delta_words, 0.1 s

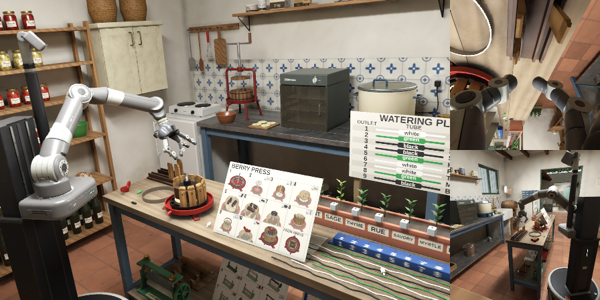R -303 616 1956, 34 93 -18, 56 -5 83, 23, tips 0 -24 176, 30 124 157, 0 22 178, -30 125 157. Base. Camera 799, -2 30 95, 100 8 0

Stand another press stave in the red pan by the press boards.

R left 8 down 8 away 55 tipnear 2 cw 3 tipright 2 open 1t500499500i500500501m500500500r500500501 B500500500
